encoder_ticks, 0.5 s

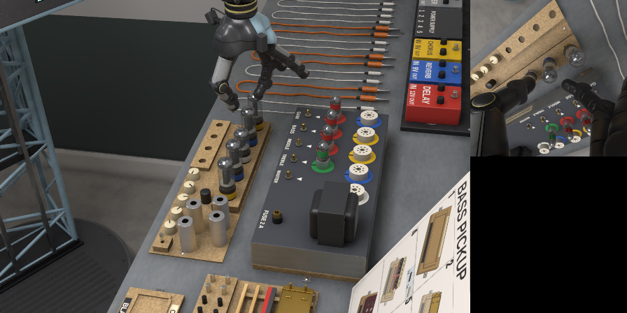R joints -24 39 7 110 -9 32 -48, 602 307 126, 0 0 -100, 9 100 0, 40, tips 0 -33 176, 30 119 162, 0 31 178, -30 125 157. Torso joints 666. Camera 1507 -495 867, -62 52 -59, 68 73 -7
1777,2494,2131,3297,1946,2410,1503,40,0,-33,176,30,119,162,0,31,178,-30,125,157,666

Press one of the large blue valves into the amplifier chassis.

1771,2532,2124,3296,1938,2374,1511,41,0,-32,176,30,125,156,0,31,177,-30,125,157,666
